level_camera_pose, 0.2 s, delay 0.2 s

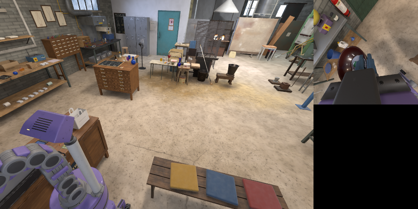R -796 896 -48, -32 70 -64, -63 34 69, 11. Base. Camera 2071, 2 58 81, 100 -3 0
R301724238468570436437534569011 B500500500

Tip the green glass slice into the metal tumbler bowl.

R301724238468570436437534569000 B567512501
